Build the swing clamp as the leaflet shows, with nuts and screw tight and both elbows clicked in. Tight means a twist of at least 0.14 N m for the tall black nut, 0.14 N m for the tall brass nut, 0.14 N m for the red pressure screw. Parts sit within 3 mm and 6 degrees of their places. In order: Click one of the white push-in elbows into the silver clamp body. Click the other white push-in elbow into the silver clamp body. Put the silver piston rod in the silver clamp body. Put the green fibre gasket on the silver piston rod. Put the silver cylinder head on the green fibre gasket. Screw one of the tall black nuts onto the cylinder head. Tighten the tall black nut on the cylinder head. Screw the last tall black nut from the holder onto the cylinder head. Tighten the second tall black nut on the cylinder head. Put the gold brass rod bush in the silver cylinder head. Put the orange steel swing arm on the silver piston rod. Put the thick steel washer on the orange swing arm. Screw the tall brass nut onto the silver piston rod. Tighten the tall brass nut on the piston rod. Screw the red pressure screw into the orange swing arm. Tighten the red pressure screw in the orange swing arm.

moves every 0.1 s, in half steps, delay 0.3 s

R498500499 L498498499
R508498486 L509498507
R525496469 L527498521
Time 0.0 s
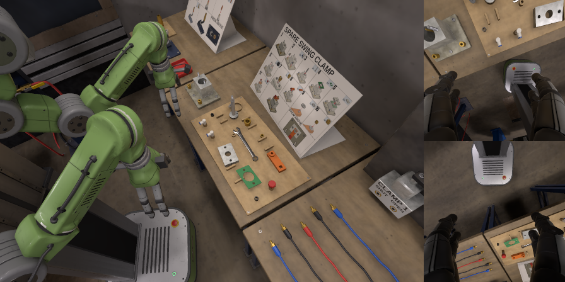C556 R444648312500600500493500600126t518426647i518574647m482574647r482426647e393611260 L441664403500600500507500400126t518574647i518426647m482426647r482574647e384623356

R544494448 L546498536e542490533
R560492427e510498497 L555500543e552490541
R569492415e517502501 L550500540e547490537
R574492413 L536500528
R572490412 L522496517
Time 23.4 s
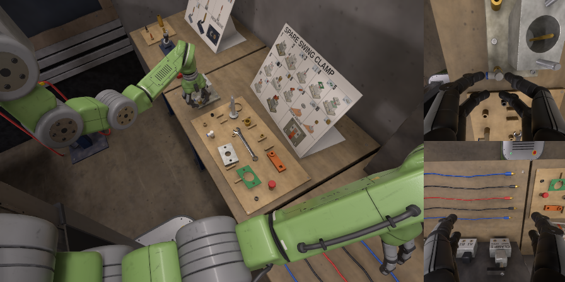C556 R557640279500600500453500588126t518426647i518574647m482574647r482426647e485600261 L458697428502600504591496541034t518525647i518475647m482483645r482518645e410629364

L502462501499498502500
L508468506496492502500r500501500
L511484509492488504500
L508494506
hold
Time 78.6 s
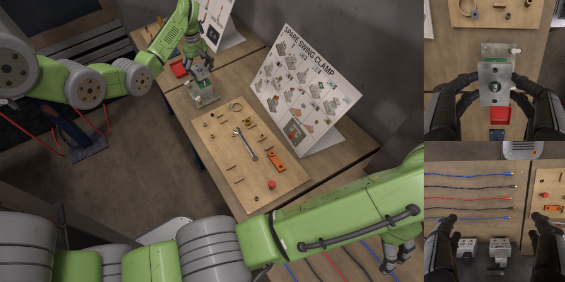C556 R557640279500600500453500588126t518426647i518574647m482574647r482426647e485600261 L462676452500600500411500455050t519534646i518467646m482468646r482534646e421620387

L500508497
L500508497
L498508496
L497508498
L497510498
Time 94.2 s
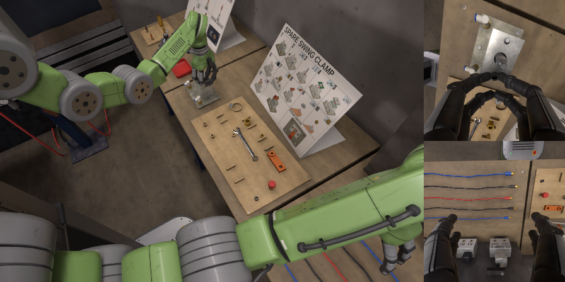C556 R557640279500600500453500588126t518426647i518574647m482574647r482426647e485600261 L468682442500600500578500562009t519512646i518487646m482494644r482506644e422621380

L482496501500608500500t500496499i500506498m500504499r500496499
L488498503500576500500t500501500i500501500m500501500r500499500
L497498500500516500500t500501500i500499500m500499500r500501500
L508498496500444500500t500502500i500498500m500498500r500502500
L515498494500394500500
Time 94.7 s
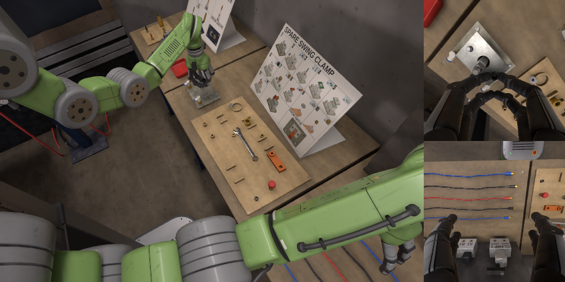C556 R557640279500600500453500588126t518426647i518574647m482574647r482426647e485600261 L464682441500600500594500465009t519512646i518487646m482494644r482507644e419621378

L517498498500376500500t500501500
L516500502500374500500i500500499
L517498508501374498500
L514498508501374498500m500498500r500503500
L510498513500374500500t500501500i500500501m500495501r500505501
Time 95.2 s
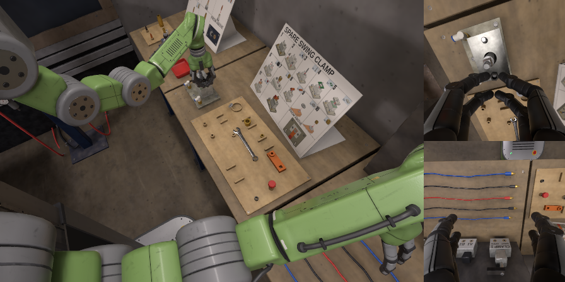C556 R557640279500600500453500588126t518426647i518574647m482574647r482426647e485600261 L466682441500600500596500529014t519515646i518485646m482492645r482509644e420622378

L506498512500392500500t499497500i500502501m500497502r500503502
L503498510500424500500t499500500r500501502
L498498499500486500500t499500500i500501500m500499501r500501501
L496498489500558500500t500496499i500506498m500505498r500495498
L491498483500606500500t500492497i500511495m500511495r500490495
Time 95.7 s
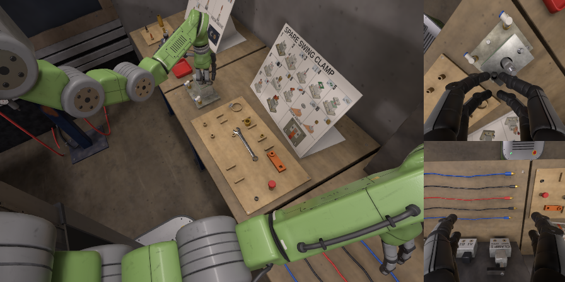C556 R557640279500600500453500588126t518426647i518574647m482574647r482426647e485600261 L470682444500600500525500597013t518514646i518485646m482488646r482513646e423621382

L486498482500624500500t500490496i500514494m500513494r500488494
L483498486501626498500m500509496
L480498490501626498500t500491497i500513495m500508497r500492497
L479496494500626500500
L478498498500626500500
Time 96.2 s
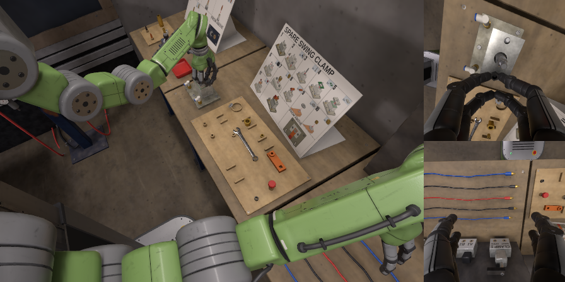C556 R557640279500600500453500588126t518426647i518574647m482574647r482426647e485600261 L468683441500600500585500553009t518512646i518488645m482495643r482507643e421622379

L483498502500608500500t500496498i500507497m500504498r500496498
L488498503500576500500t500500499i500501500m500500499r500500499
L497498500500516500500t500501500i500499500m500499500r500501500
L508498496500442500500t500502500i500498500m500498500r500502500
L517498495500392500500
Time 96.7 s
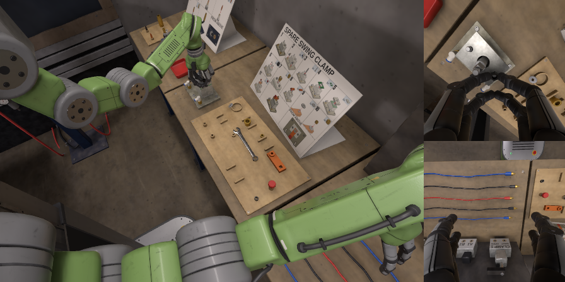C556 R557640279500600500453500588126t518426647i518574647m482574647r482426647e485600261 L463682441500600500592500461010t518513646i518487646m482494644r482507644e419621378

L517498498500376500500
L517500501500374500500
L516498505500374500500
L513498510500374500500m500496501r500503501
L510498513500374500500t500501500m500494501r500505501
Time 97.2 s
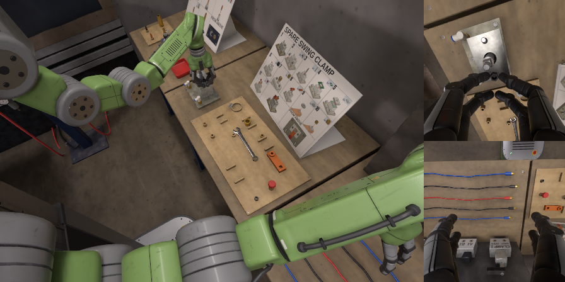C556 R557640279500600500453500588126t518426647i518574647m482574647r482426647e485600261 L466682441500600500596500529014t518515646i518485646m482492644r482509644e420622378

L506498512500392500500t500497501i500503501m500497503r500502503
L503498510500424500500t500497499i500504499m500502500r500499500
L498498499500486500500t500493497i500509496m500509497r500492497
L494498488500558500500t500491496i500513494m500513494r500488495
L491498483500606500500
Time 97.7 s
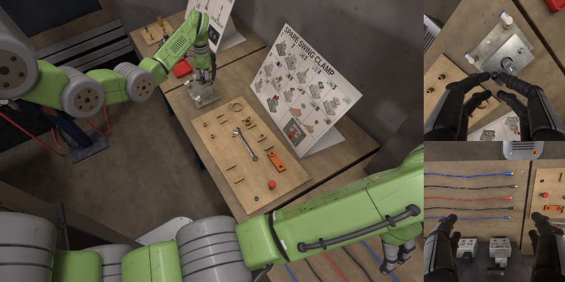C556 R557640279500600500453500588126t518426647i518574647m482574647r482426647e485600261 L470682444500600500525500597013t518514647i518485647m482488646r482513646e423621382

L488496483500624500500t500491497m500508497r500492497
L484496485501626498500i500512496
L480496490501626498500m500508497r500492497
L479496494500626500500i500513495m500509497
L480498497502626501500
